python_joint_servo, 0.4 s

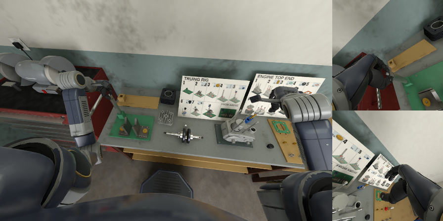R joints 83 56 -70 121 20 -86 28, 461 -431 338, 20 -37 -91, 90 -31 32, 47, tips 15 16 124, 24 78 125, 6 78 126, -10 40 66, -22 39 59. L joints 50 36 -26 99 27 -94 -9, 503 383 246, 0 -1 -100, -100 -7 0, 4, tips 15 -34 124, 16 -61 124, 6 -45 63, -10 -43 56, -22 -42 51. Torso joints 660. Base. Camera 106 9 730, 56 6 -82, 11 -99 0
right.servo_j([1.449, 0.983, -1.214, 2.114, 0.353, -1.494, 0.495])
right.gripper.move(0.047)
right.move_thumb(0.015, 0.016, 0.124)
right.move_index(0.024, 0.078, 0.125)
right.move_middle(0.006, 0.078, 0.126)
right.move_ring(-0.010, 0.040, 0.066)
right.move_little(-0.022, 0.039, 0.059)
left.servo_j([0.875, 0.620, -0.449, 1.734, 0.467, -1.642, -0.155])
left.gripper.move(0.004)
left.move_thumb(0.015, -0.034, 0.124)
left.move_index(0.016, -0.061, 0.124)
left.move_middle(0.006, -0.045, 0.063)
left.move_ring(-0.010, -0.043, 0.056)
left.move_little(-0.022, -0.042, 0.051)
torso.move(0.660)
base.move(0.000, 0.000, 0.000)

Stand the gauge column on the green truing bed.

right.servo_j([1.451, 0.981, -1.215, 2.115, 0.353, -1.493, 0.494])
right.move_little(-0.021, 0.039, 0.059)
left.servo_j([0.872, 0.619, -0.450, 1.731, 0.464, -1.636, -0.154])
left.gripper.move(0.000)
left.move_thumb(0.019, -0.062, 0.111)
left.move_index(0.021, -0.034, 0.112)
left.move_little(-0.021, -0.041, 0.051)
